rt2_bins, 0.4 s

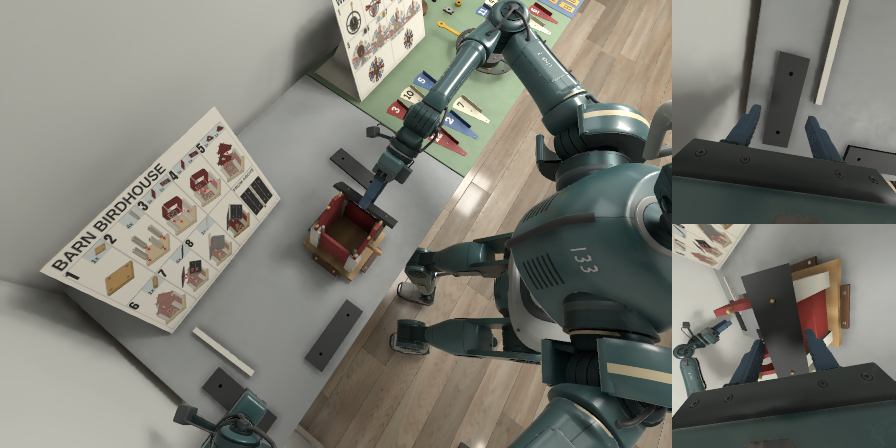R 443 -74 144, 29 65 -70, -30 -64 -71, 57. L 610 416 73, 19 -8 -98, -41 -91 0, 63. Base. Camera 512 286 819, -1 -38 -92, -97 -22 10

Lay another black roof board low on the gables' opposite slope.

0 127 125 131 128 128 128 105 128 128 128 128 128 128 110 128 128 128
